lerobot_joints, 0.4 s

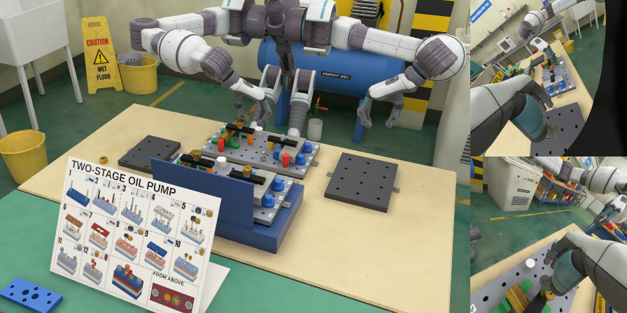R joints 131 30 -91 95 122 -65 -50, 683 72 109, 0 0 -100, -34 94 0, 28, tips 25 38 152, 34 86 155, 9 86 154. L joints 124 69 -69 79 120 -95 -64, 716 500 198, -1 1 -100, -17 99 1, 40, tips 21 -28 153, 33 -88 155, 9 -88 155. Torso joints 288. Base. Camera 2014 505 877, -78 -29 -55, -34 94 -1
{"right_j1.pos": 131.3, "right_j2.pos": 29.6, "right_j3.pos": -91.0, "right_j4.pos": 95.3, "right_j5.pos": 122.4, "right_j6.pos": -65.4, "right_j7.pos": -49.6, "right_grip.pos": 23, "right_thumb_x.pos": 25.5, "right_thumb_y.pos": 37.8, "right_thumb_z.pos": 151.9, "right_index_x.pos": 33.9, "right_index_y.pos": 85.7, "right_index_z.pos": 154.6, "right_middle_x.pos": 9.4, "right_middle_y.pos": 86.4, "right_middle_z.pos": 154.2, "left_j1.pos": 123.9, "left_j2.pos": 69.1, "left_j3.pos": -69.1, "left_j4.pos": 78.9, "left_j5.pos": 120.1, "left_j6.pos": -94.6, "left_j7.pos": -63.9, "left_grip.pos": 34, "left_thumb_x.pos": 21.3, "left_thumb_y.pos": -27.5, "left_thumb_z.pos": 153.0, "left_index_x.pos": 33.3, "left_index_y.pos": -87.9, "left_index_z.pos": 154.6, "left_middle_x.pos": 9.4, "left_middle_y.pos": -88.1, "left_middle_z.pos": 154.8, "t1.pos": 288.3, "forward.pos": 0.0, "left.pos": 0.0, "turn_left.pos": 0.0}

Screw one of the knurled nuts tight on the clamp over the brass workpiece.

{"right_j1.pos": 130.6, "right_j2.pos": 26.8, "right_j3.pos": -90.3, "right_j4.pos": 90.0, "right_j5.pos": 122.9, "right_j6.pos": -67.1, "right_j7.pos": -52.0, "right_grip.pos": 28, "right_thumb_x.pos": 21.7, "right_thumb_y.pos": 31.0, "right_thumb_z.pos": 152.7, "right_index_x.pos": 33.9, "right_index_y.pos": 85.7, "right_index_z.pos": 154.6, "right_middle_x.pos": 9.4, "right_middle_y.pos": 86.5, "right_middle_z.pos": 154.2, "left_j1.pos": 123.9, "left_j2.pos": 69.2, "left_j3.pos": -69.1, "left_j4.pos": 79.0, "left_j5.pos": 120.1, "left_j6.pos": -94.6, "left_j7.pos": -63.9, "left_grip.pos": 34, "left_thumb_x.pos": 21.5, "left_thumb_y.pos": -27.2, "left_thumb_z.pos": 153.1, "left_index_x.pos": 33.3, "left_index_y.pos": -87.8, "left_index_z.pos": 154.6, "left_middle_x.pos": 9.4, "left_middle_y.pos": -88.1, "left_middle_z.pos": 154.9, "t1.pos": 288.5, "forward.pos": 0.3, "left.pos": 0.1, "turn_left.pos": 0.0}
